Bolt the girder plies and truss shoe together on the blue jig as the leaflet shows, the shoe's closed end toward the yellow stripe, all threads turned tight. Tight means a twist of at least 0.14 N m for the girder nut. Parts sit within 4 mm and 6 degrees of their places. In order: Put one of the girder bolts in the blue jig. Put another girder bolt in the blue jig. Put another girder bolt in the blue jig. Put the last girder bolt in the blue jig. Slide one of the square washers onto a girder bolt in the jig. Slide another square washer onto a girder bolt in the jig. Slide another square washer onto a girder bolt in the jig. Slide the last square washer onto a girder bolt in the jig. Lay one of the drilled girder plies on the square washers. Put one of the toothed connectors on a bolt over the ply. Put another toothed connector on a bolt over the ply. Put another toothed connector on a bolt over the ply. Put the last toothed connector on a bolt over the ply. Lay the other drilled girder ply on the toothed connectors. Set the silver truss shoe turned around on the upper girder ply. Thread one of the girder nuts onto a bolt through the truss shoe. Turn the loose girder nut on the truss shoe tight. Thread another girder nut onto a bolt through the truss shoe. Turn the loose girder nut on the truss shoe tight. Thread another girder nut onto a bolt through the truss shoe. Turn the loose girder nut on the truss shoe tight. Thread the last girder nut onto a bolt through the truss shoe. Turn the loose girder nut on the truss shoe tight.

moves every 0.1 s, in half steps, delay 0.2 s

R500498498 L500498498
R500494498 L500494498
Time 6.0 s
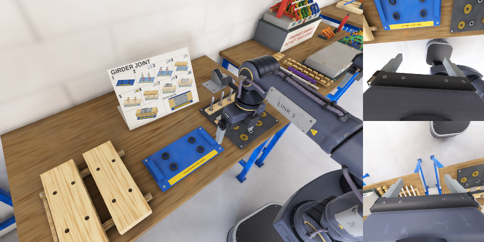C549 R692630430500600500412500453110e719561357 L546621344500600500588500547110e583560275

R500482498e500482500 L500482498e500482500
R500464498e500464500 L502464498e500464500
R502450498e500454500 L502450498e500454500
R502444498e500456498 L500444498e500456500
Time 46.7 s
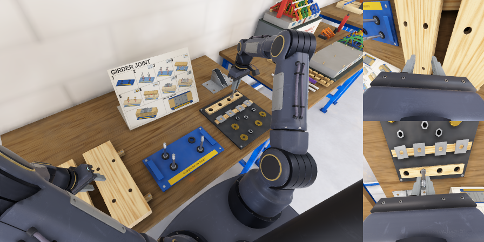C549 R571662449500600501421501439011e581567382 L432667319527590534425542448042e449550268

R422502401
R422500401
R420500402
R418502400
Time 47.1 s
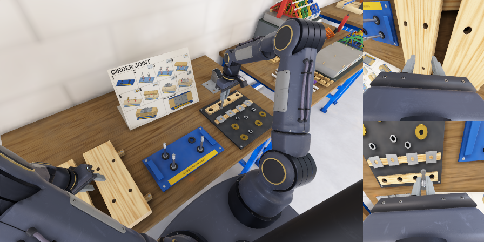C549 R554663428500600500421500439011e576556372 L432667319527590534425542448042e449550268

R420502402
R422500403
R424500405
R424502405
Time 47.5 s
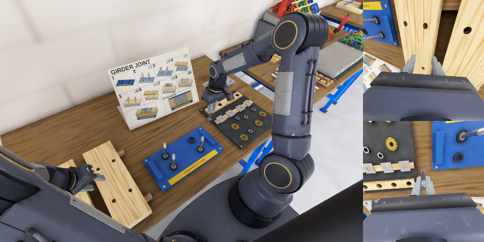C549 R537664408500600500421500439011e570550364 L432667319527590535425542448042e449550268

R431506412
R442512428
R460516447
R480518473
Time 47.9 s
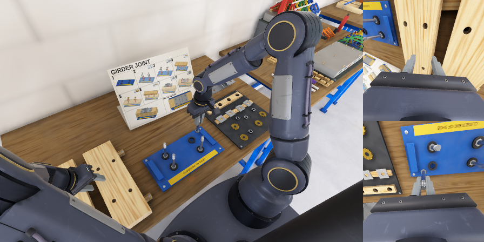C549 R522665389500600500421500439011e563547358 L432667319527590535425542449042e449550268

R492514487
hold
R500500498
hold
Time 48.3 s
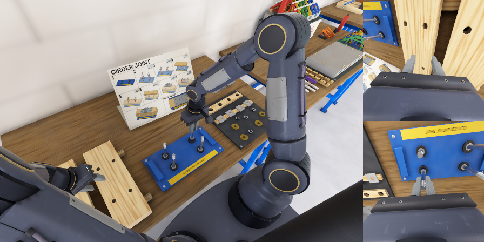C549 R517668384500600500421500439011e557548357 L432667319527590535425542449042e449550268

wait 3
R504500501
hold
R504498501
hold
hold
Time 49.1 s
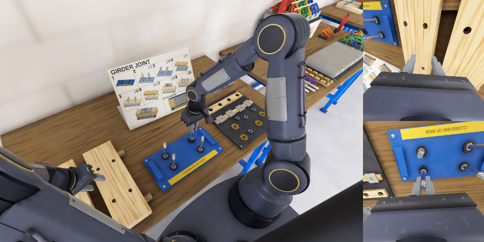C549 R517669384500600500421500439011e557548357 L432667319527590535425542449042e449550268

R502510498500498500500
R500518498
R500520500500498500500
R502516500
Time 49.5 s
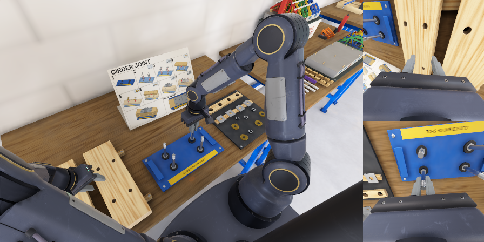C549 R518670384500600500421500438011e557548357 L432667319527590535425542449042e449550268

R502510498
hold
hold
R502502498500500500540
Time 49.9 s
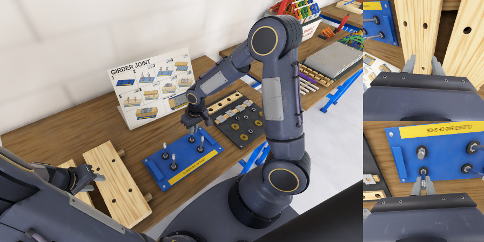C549 R518673384500600500422500438011e555550359 L432667319527590535425542449042e449550268

R502502498500500500540
R502502498500500500540
R502502498500500500540
R502502498500500500540
R502498500500500500527
hold
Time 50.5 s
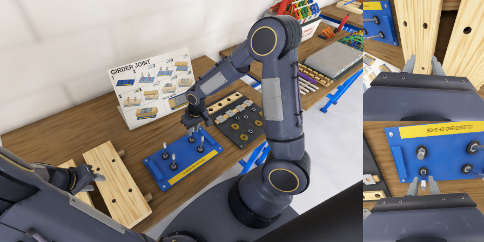C549 R518673384500600500422500438034e554550359 L432667319527590535425542449042e449550268

R500498498
R500492498
R502478498
R502452500
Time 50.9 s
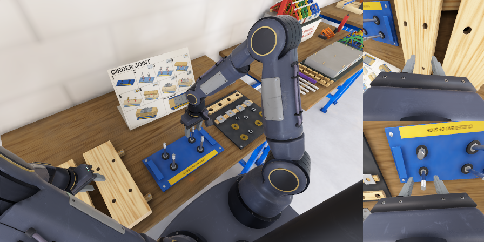C549 R517673384500600500422500438054e554550359 L432667319527590535425542449042e449550268

R504424501500498500500
R524420518498482498500
R558444544496456489500
R584470568494436485500
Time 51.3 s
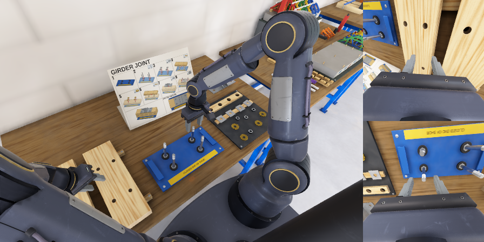C549 R518661384500600500423500436054e560546355 L432667319527590535425542449042e449550268

R593488577493428483500
R595500578493426481500
R588510572495426481500
R577522563497428481500
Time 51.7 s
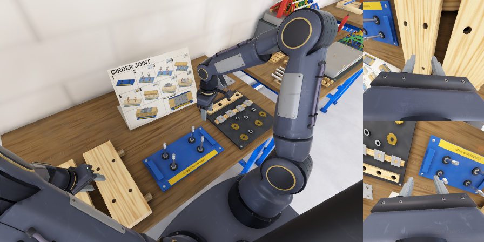C549 R535656399511599498459503409054e570545357 L432667319527590535425542449042e449550268

R568534555499426480500
R557548549501424480500
R541562537501428482500
R530570527502434484500
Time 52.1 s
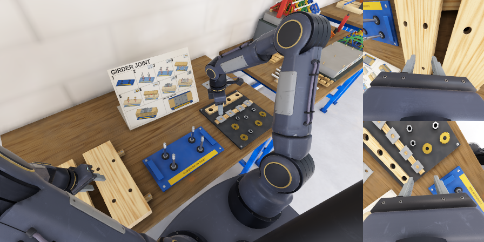C549 R550661412524597505512503401054e572550364 L432667319527590535425542449042e449550268

R518568517504444486500
R507552507506458491500
R502538502503472494500
R500520500503486496500
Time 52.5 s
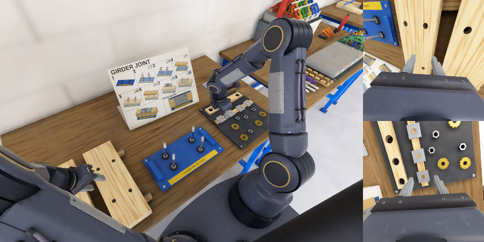C549 R556675417530594519553500415054e568555370 L432667319527590535425542448042e449550268

R502508500502494498500
hold
hold
R502506498
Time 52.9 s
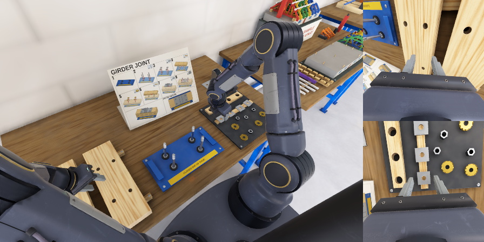C549 R556679418530593523562500421054e564558372 L432667319527590535425542449042e449550268

R502516498
R502526498
R502532500500498500500
R502526500
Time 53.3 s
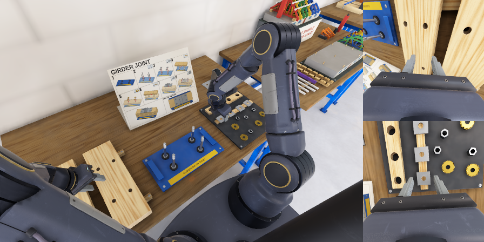C549 R556681418530593523562500421054e563559373 L432667319527590535425542449042e449550268

R502516498
R500506498
R500502498
hold
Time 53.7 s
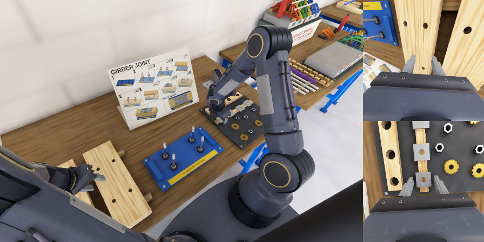C549 R556686418530593523562500422054e560562375 L432667319527590535425542449042e449550268

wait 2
R500500498500500500460
R500500498500500500460
R502498498500500500460
hold
R502498498500500500460
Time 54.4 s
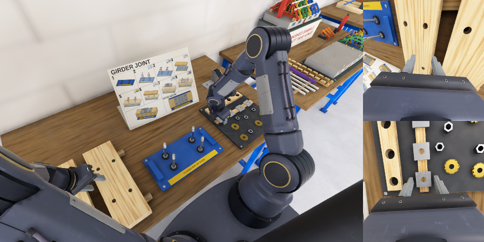C549 R556687418530593523562500422054e560562376 L432667319527590535425542449042e449550268

R500500498500500500460
hold
hold
R500492498
R500476498
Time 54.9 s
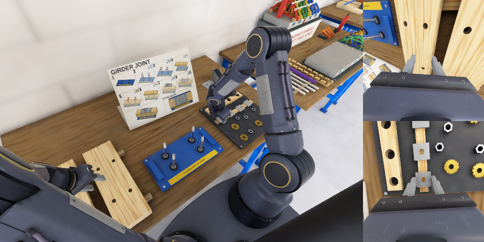C549 R556687418530593523562500422039e560562376 L432667319527590535425542449042e449550268

R499448496
R493418491
R482398475
R465392454500502500500
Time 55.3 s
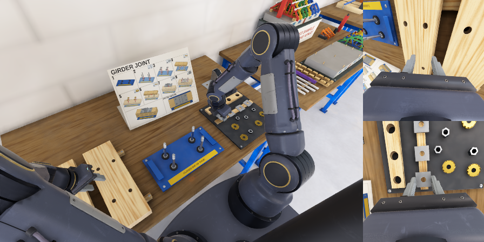C549 R556679418530593523562500422039e562559373 L432667319527590535425542448042e449550268

R448406433
R432432416
R420460404
R415482398
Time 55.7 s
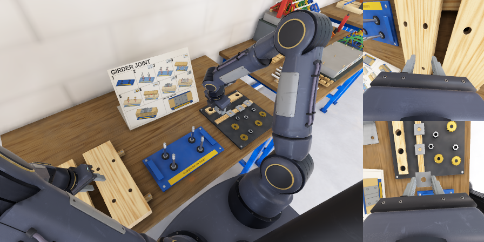C549 R547659407529593524562500421039e570548361 L432667319527590535425542449042e449550268

R415496396
R413500393
R417500396
R417500398
